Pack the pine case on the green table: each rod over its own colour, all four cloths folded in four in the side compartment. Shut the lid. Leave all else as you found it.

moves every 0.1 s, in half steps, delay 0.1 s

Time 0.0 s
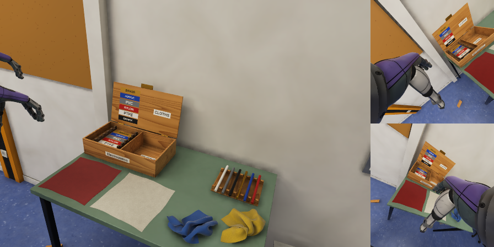C528 R375601429500600500555500584096t515488623i521606624m504606625r487607622e385595350 L322592504500600500445500416096t515512623i521394624m504394625r487393622e261602481

hold
R499494498e492492493 L499494498
R499480498e482472484 L497478497e499480496
R497462497e475454482 L497462497e499464493
R497450497502500499500e473446483 L500452497502500499500e504456489
R499446498e473446489 L500446500e510454487
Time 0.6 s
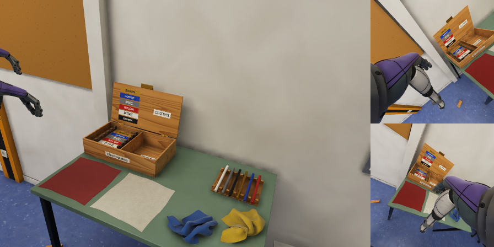C528 R374595428500600500555500584096t515488623i521606624m504606625r487607622e382589348 L322586504500600500445500416096t515512623i521394624m504394625r487393622e262597480

R501454502e481450492 L501452502e510458490
R501458502e485452494 L501458502e507460492
R503468503e487456493 L503468503e503466497
R503480503498500501500e491464492 L503482503498500501500e498476504
hold
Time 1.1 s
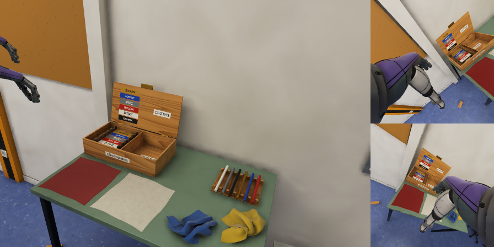C528 R375583428500600500555499584096t515488623i521606624m504606625r487607622e376576345 L322575504501600501445501416096t515512623i521394624m504394625r487393622e263586477

hold
hold
R500498500 L500498500
hold
hold
B501498500
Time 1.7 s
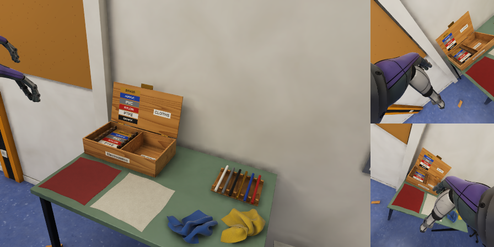C528 R375583429500600500555500584096t515488623i521606624m504606625r487607622e376573345 L322575505500600500445500416096t515512623i521394624m504394625r487393622e263585478

B502496500
B503494500
B504492500
B506489500
B507487500
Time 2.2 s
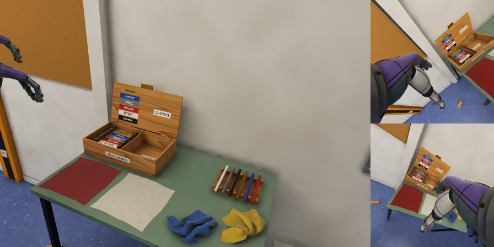C528 R378583428500600500555500584096t515488623i521606624m504606625r487607622e379573345 L325575504500600500445500416096t515512623i521394624m504394625r487393622e266585478

B508485500
B509483500
B509482500
B510480500
B512478500
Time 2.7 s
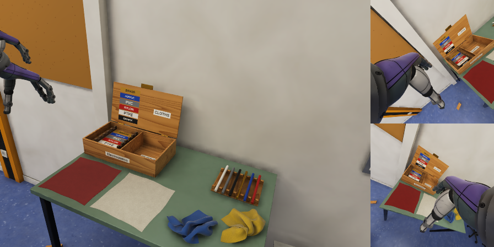C528 R388583427500600500555500584096t515488623i521606624m504606625r487607622e388573344 L335575503500600500445500416096t515512623i521394624m504394625r487393622e275585477

B513476500
B513474500
B514473500
B515472500
B516470500
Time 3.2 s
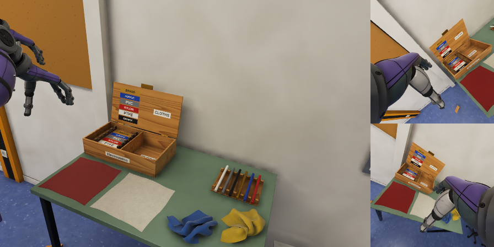C528 R404583426500600500555500584096t515488623i521606624m504606625r487607622e403573342 L351575502500600500445500416096t515512623i521394624m504394625r487393622e290585475

B517468500
B517467500
B517466500
B518465500
B519464500
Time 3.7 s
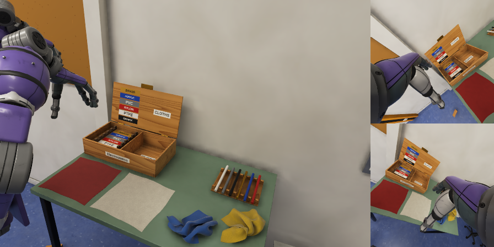C528 R423583424500600500555500584096t515488623i521606624m504606625r487607622e422573340 L371575500500600500445500416096t515512623i521394624m504394625r487393622e310585473

B520462500
B520461500
B520461500
B521460500
B521461500
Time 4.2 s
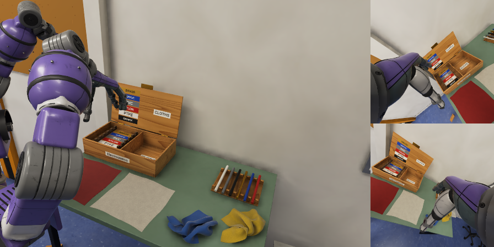C528 R447583421500600500555500584096t515488623i521606624m504606625r487607622e445573338 L394575497500600500445500416096t515512623i521394624m504394625r487393622e332585471

B521460500
B521459501
B521459501
B522459500
B522459500
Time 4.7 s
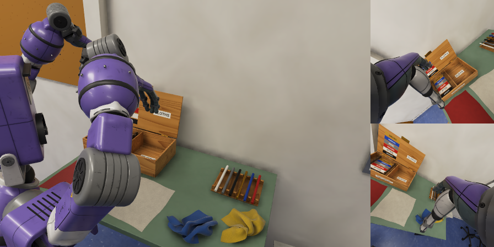C528 R471583419500600500555500584096t515488623i521606624m504606625r487607622e470573336 L418575495500600500445500416096t515512623i521394624m504394625r487393622e357585468

B521459500
B521459500
B521459500
B521461500
B521461500
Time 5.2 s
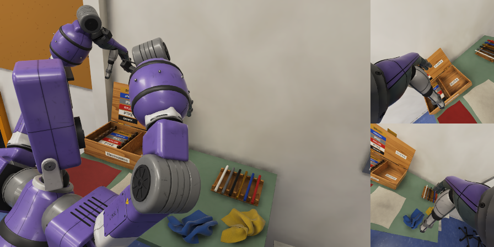C528 R496583417500600500555500584096t515488623i521606624m504606625r487607622e494573333 L443575492500600500445500416096t515512623i521394624m504394625r487393622e381585466

B520462500
B520462500
B519463500
B519464500
L500500500 B518465500
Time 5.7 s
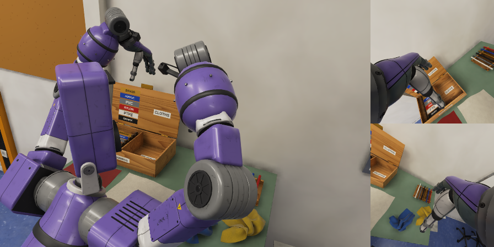C528 R519583415500600500555500584096t515488623i521606624m504606625r487607622e518573331 L466575490500600500445500416096t515512623i521394624m504394625r487393622e405585464

B517466500
B517467500
B516470500
B515471500
B515472500
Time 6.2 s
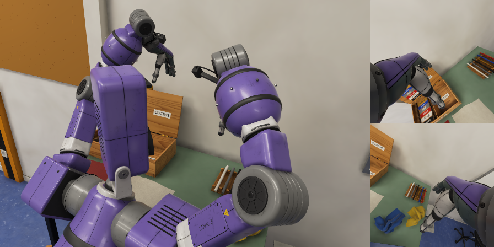C528 R538583413500600500555500584096t515488623i521606624m504606625r487607622e538573329 L486575488500600500445500416096t515512623i521394624m504394625r487393622e425585462

B514474500
B513476500
B511478500
B511479500
B510481500
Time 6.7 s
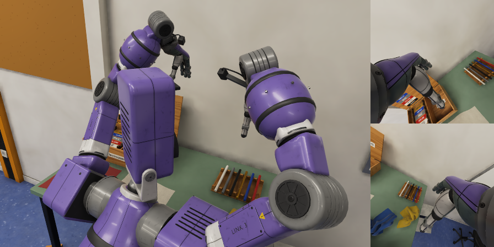C528 R553583411500600500555500584096t515488623i521606624m504606625r487607622e553573328 L500575487500600500445500416096t515512623i521394624m504394625r487393622e440585460

B509483500
B507485500
B507487500
B506489500
B505491500
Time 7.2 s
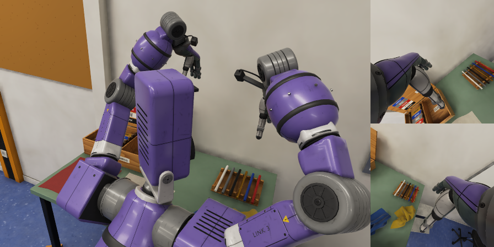C528 R563583410500600500555500584096t515488623i521606624m504606625r487607622e563573327 L510575486500600500445500416096t515512623i521394624m504394625r487393622e450585459

B503493500
B502496500
B501498500
hold
hold
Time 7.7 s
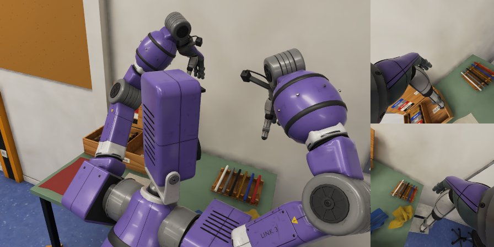C528 R565583410500600500555500584096t515488623i521606624m504606625r487607622e567573326 L513575486500600500445500416096t515512623i521394624m504394625r487393622e454585459

hold
L507514499502508499500t500498501i500502501m500503500r500503500
L516532500500516497500t500492501i500508501m500508500r500509500
L524550501500524497500t500489501i500511501m500512500r500512500
L531562501501530494500t500488500i500513500m500512500r500512500
L533568499501532494500t500488500i500511500m500512500r500512500
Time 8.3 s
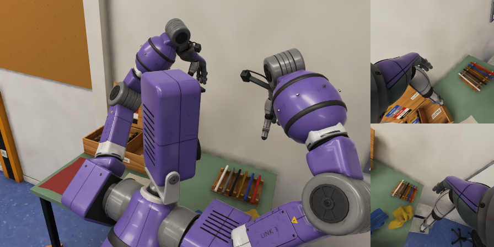C528 R565583410500600500555500584096t515488623i521606624m504606625r487607622e567573326 L516581486502600501436502423088t515505624i521402626m504401625r488401622e452590463

L533568499501534494500t500487500i500512500m500512500r500512500
L533570499501534494500t500486500i500512500m500512500r500512500
L533568499501532494500t500487500i500512500m500512500r500512500e487552526
L534568501501534494500t500489500i500512500m500512500r500512500
L534568501501534494500t500491500i500512500m500512500r500512500
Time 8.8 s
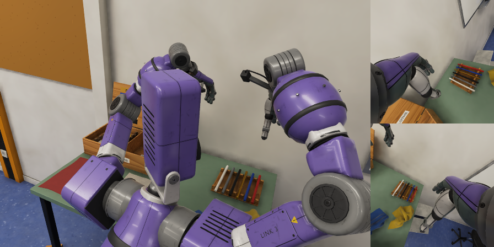C528 R566583410500600500555500584096t515488623i521606624m504606625r487607622e567573326 L525599485507600501416506446049t515485624i521421625m504420625r488420622e448605473

L534570501501534494500t500491500i500511500m500512500r500511500
L534570501501534494500t500491500i500506500m500505500r500505500
L533568499501534494500t500497500i500503500m500504500r500504500
L533568499501532494500t500497500i500501500
L534568501502532493500t500497499i500504499m500503499
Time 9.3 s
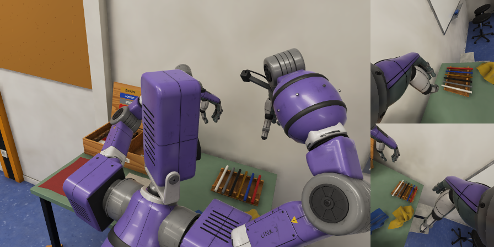C528 R565583410500600500555500584096t515488623i521606624m504606625r487607622e567573326 L535618485512599499404511475023t515472624i521435626m504434625r488434622e449620477

L534568501502534493500t500499500i500501500m500501500e508544507
L534568501501534494500t500499500
L533568499501534494500
L536570500501534494500i500499500
L534570501502532496500
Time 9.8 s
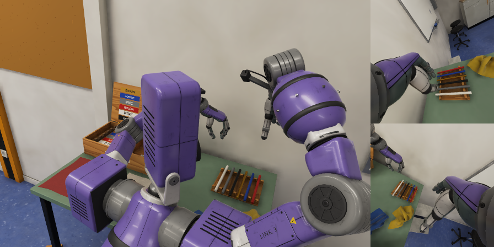C528 R565583410500600500555500584096t515488623i521606624m504606625r487607622e566574327 L544636485516599496402517507020t515471624i521436626m504436625r488435622e452633479

L534574501502532496500
L532578502501530494500
L525584503502524496500
L518588503503518497500e511540491
L514590504502510499500e504540492
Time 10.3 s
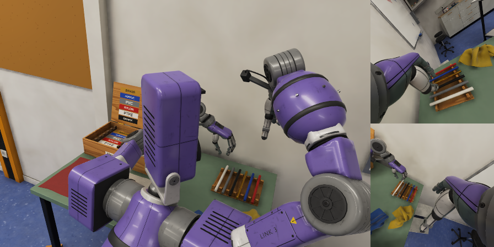C528 R566583410500600500555500584096t515488623i521606624m504606625r487607622e566574327 L553657486519598492408520534020t515471624i521436625m504436625r488435622e460646478

L509586505499504498500e502540493
L507574505500504500500
L504550505
L501526502
hold
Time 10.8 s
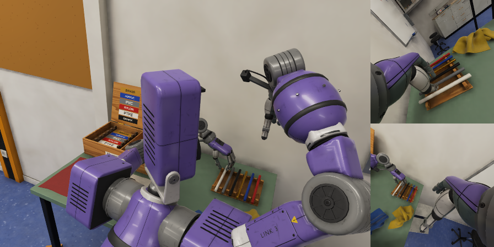C528 R566583410500600500555500584096t515488623i521606624m504606625r487607622e567573326 L555677487519598492411521540020t515471624i521436625m504436625r488435622e461655476

L500500500
hold
hold
Le495482507
Le488466510
Le486458511
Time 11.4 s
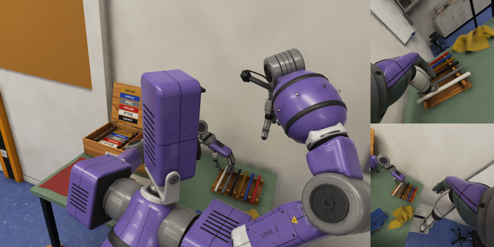C528 R566583410500600500555500584096t515488623i521606624m504606625r487607622e567573326 L555678487519598492410520540020t515471624i521436625m504436625r488435622e460654476

Le486460508
Le491460508
Le495458507
Le497458505
hold
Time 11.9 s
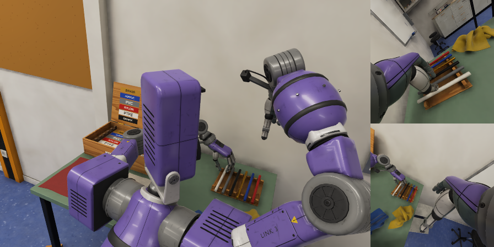C528 R566583410500600500555500584096t515488623i521606624m504606625r487607622e567573326 L555678487519598492410520540020t515471624i521436625m504436625r488435622e457643478

hold
hold
L500502500
L498508501
L498512501500500503500
L498512501
